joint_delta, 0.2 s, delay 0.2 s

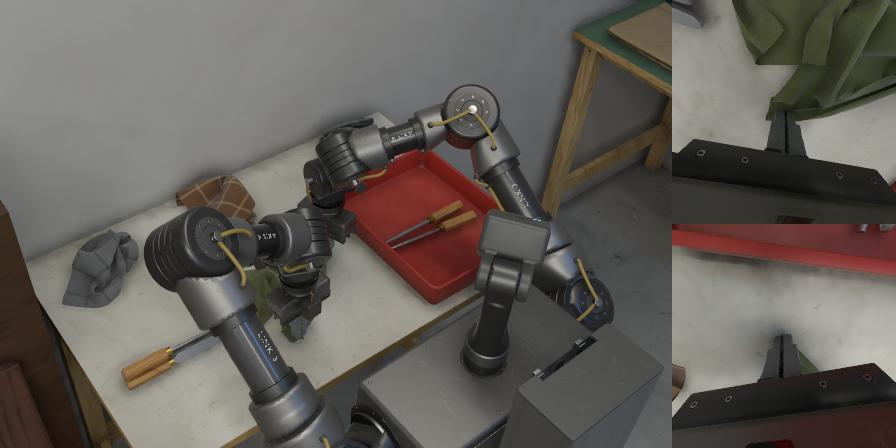R joints 125 7 -116 93 -66 33 67, 526 -74 14, 1 1 -100, -95 -32 -1, 2. L joints 136 11 -116 125 -52 28 27, 395 87 14, 1 0 -100, 7 -100 0, 2. Torso joints 455. Base. Camera -388 659 1212, 56 -46 -69, -61 -79 3

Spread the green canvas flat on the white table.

R533499511482473540506498 L541505502469495561474498 B500500500
